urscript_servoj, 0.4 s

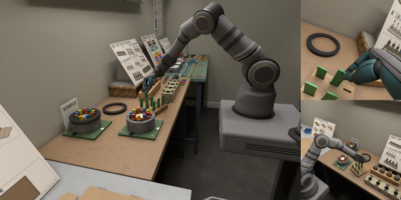R joints -3 40 -37 101 91 31 -65, 559 -177 925, 15 25 -96, 90 -44 2, 0, tips 12 34 105, 14 45 106, 6 36 57. Torso joints 575. Base. Camera 222 745 1274, 30 -87 -38, -95 -31 -5
servoj([-0.0537, 0.6972, -0.6472, 1.7694, 1.5922, 0.5371, -1.1348])
rq_move(255)
set_thumb([0.012, 0.034, 0.105])
set_index([0.014, 0.045, 0.106])
set_middle([0.006, 0.036, 0.057])
set_torso([0.575])
set_base([0.000, 0.000, 0.0000])

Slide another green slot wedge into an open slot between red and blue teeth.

servoj([-0.1578, 0.5079, -0.7482, 1.7582, 1.2464, 0.6697, -0.9187])
set_thumb([0.014, 0.045, 0.101])
set_index([0.015, 0.035, 0.103])
set_middle([0.006, 0.037, 0.054])
